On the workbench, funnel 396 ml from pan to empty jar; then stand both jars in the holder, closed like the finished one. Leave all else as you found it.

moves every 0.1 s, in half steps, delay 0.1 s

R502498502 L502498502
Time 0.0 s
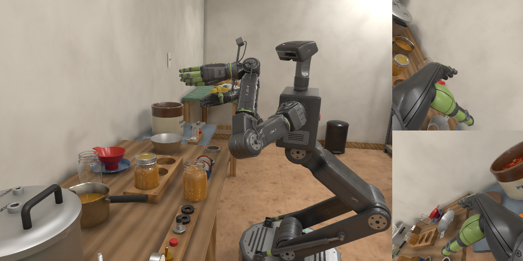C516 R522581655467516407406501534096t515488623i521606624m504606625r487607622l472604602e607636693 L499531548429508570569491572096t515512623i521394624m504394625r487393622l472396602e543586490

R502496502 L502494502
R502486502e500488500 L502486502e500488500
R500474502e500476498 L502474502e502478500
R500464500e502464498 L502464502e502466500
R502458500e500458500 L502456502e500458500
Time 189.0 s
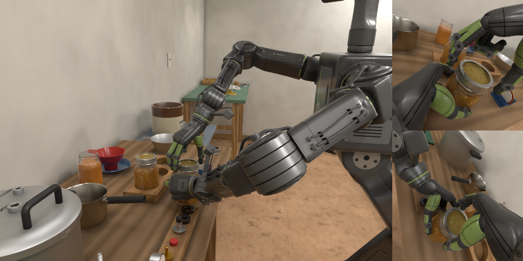C516 R496598474499600502421500439086t515497624i524597625m506597625r491541566l478539560e548516549 L496614473517550585598500480072t515497625i524410626m507410625r490457556l478459551e534553367

R500498502500452500500e503526518
R500498502500450500500e501570528
R502500504500446500500e501594526
R504500506500444500500e503596514
R504498504500438500500e500596494
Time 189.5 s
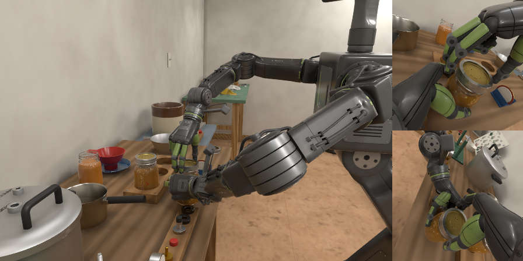C516 R495598474499600500458500409086t515497624i524597625m506597625r491541566l478539560e549527554 L496614473517550585598500480072t515497625i524410626m507410625r490457556l478459551e534553367

R502500502500424500500
R502500502500414498500
R502498500500424500500
R504498500500442500500
R504498500502468500500
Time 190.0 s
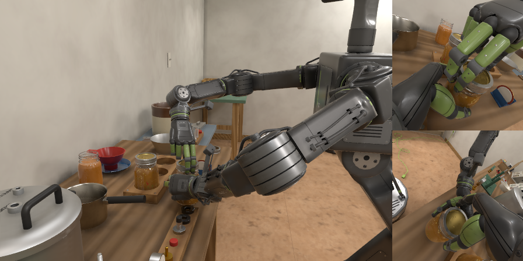C516 R496598474500600499523499403086t515497624i524597625m506597625r491541566l478539560e545543545 L496614473517550585598500480072t516497625i524410626m507410625r490457556l478459551e534553367

hold
hold
R502498504500500502500
hold
Rt500506500i500494500m500494500
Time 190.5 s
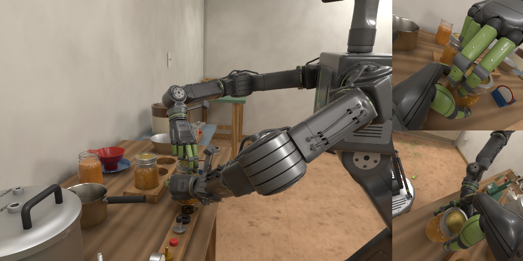C516 R496598474500600500532500405086t515497624i524597625m506597625r491541566l478539560e544543540 L496614473517550585598500480072t515497625i524410626m507410625r490457556l478459551e534553367

Rt500512500i500488500m500488500
Rt500511500i500488500m500488500
Ri500499500m500498500
Rt500511500i499496500m500496499r500500499l501501498
Rt501525498i499488500m500489498r499500497
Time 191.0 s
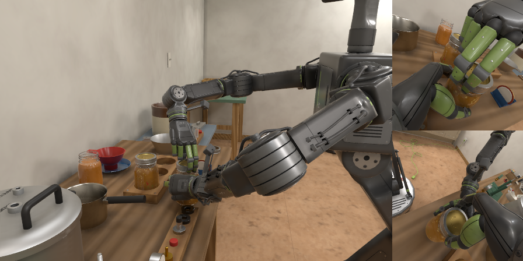C516 R496598474500600500532500405069t515505624i524589625m506589625r491541566l478539560e544543540 L496614473517550585598500480072t515497625i524410626m507410625r490457556l478459551e534553367

Rt502535495i498482499m499482497l501500497
Rr500500497l501500497
Rt503537493i498479498m500479496r500500497
Rr500500497l500500498
Rr500500497l500500498
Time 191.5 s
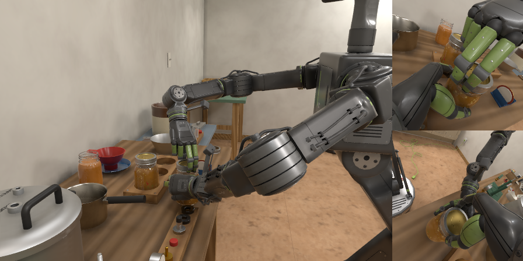C516 R496598474500600500532500405066t515507625i524588625m506588625r490541562l479539556e544543540 L496614473517550585598500480072t515497625i524410626m507410625r490457556l478459551e534553367

hold
R502498502500504500500r500501497l500501498
R502498502500518500500 Lt501467496i498516499m500516498
R502498502500536500500
R502498504500556500500t502537493m499480497r500501498l500501498
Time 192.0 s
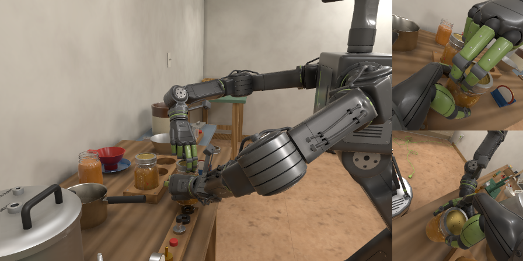C516 R496598474500600500523500403066t515507625i524587625m506588625r490541558l479540553e545543542 L496614473517550585598500480072t515497624i523410625m507410625r490457556l478459551e534553367

R502498502498570500500 Lt502468497i499515500m500515498
R502498502498576502500e519474551 Lt502470497
R502498502500576502500
R502498500498572500500
R504498500498570500500e507476516
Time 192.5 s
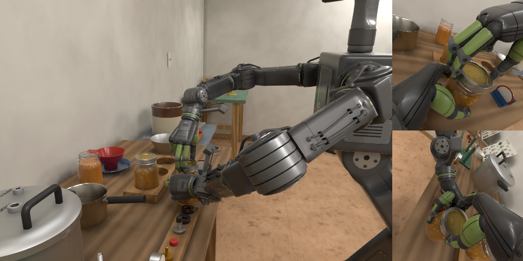C516 R496598474500600501459500409066t515507625i524587625m506588625r490542556l478541551e549538555 L496614473517550585598499480072t515497624i523410625m507410625r490457556l478459551e534553367

R504498502500572500500e506512510
R502498502500574500500
R502498502498578500500 Lt502471498i498514500m500514499
R502498502498580500500
R502498500500578500500
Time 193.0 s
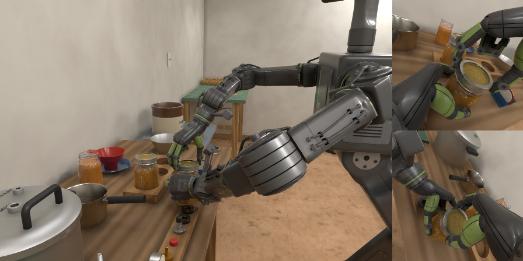C516 R496598474500600500411500455066t515507625i524587625m506588625r490542556l478541551e550538556 L496614473517550585598500480072t515497624i523410626m507410625r490457556l478459551e534553367

R502498500500578500500 Lt502469497m500515498
R502498500500578500500
R502498502500576500500
R504496502500564500500e483508445
R504496502500548500500
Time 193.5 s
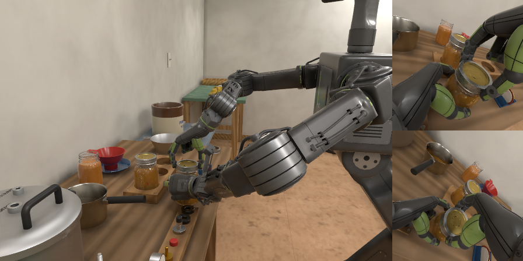C516 R496598473500600500403500524066t515507625i524587625m506588625r490542556l478541551e545543543 L496614473517550585598500480072t515497624i523410626m507410625r490457556l478459551e534553367

R504496502500528500500
hold
hold
Rt502533495i498482499m500482497r499501500
Rt501515499i499492500m500492499r500501500
